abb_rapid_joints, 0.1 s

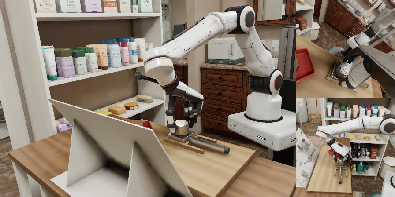R joints -11 33 78 -54 133 124, 546 49 85, 1 0 -100, -94 -33 -1, 67, tips 21 21 177, 34 109 178, 9 110 178, -14 59 83, -31 57 75. Torso joints 432. Base. Camera 982 779 446, -37 -88 -28, -91 40 -6
MoveAbsJ [-11.4,33.3,78.4,-54.1,132.5,123.8], vmax, fine, tool0;
g_MoveTo 66.9;
Set_thumb [21.3,21.4,176.7];
Set_index [34.2,109.4,177.9];
Set_middle [8.9,109.7,177.8];
Set_ring [-13.9,59.5,82.7];
Set_little [-31.4,57.4,75.4];
Set_torso [431.6];
Set_base [0.0,0.0,0.0];

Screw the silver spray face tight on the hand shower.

MoveAbsJ [-12.2,33.2,78.7,-55.6,132.6,121.6], vmax, fine, tool0;
g_MoveTo 66.6;
Set_thumb [21.3,22.6,176.2];
Set_index [34.1,109.9,177.9];
Set_middle [8.9,110.4,177.8];
Set_ring [-13.9,57.9,90.0];
Set_little [-30.3,56.5,81.3];
Set_base [0.1,0.1,0.0];
